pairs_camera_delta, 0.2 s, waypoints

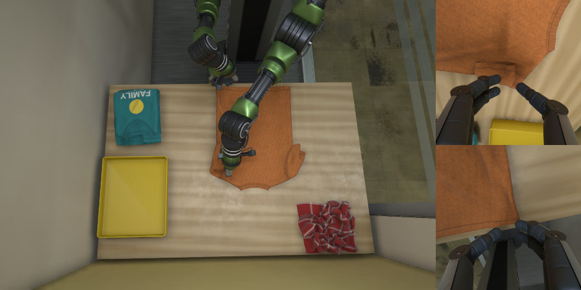R 19 -249 1100, -2 22 98, -99 -12 1, 24, tips 0 -21 145, 12 20 146, -12 20 146. L 28 62 1013, -11 23 97, 7 97 -22, 25, tips 0 22 146, 12 -21 147, -12 -21 147. Base. Camera 1093, 1 -22 -97

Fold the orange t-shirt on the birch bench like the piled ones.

R: position x=-1 y=+6 z=+21 grip=-1 thumb thumb_x=+0 thumb_y=+0 thumb_z=+0 index index_x=+0 index_y=+0 index_z=+0 | L: position x=-1 y=+4 z=+20 grip=+1 thumb thumb_x=+0 thumb_y=-1 thumb_z=+0 index index_x=+0 index_y=+0 index_z=+0 middle middle_x=+0 middle_y=+0 middle_z=+0 | base forward=+0 left=+0 turn_left=+0.0
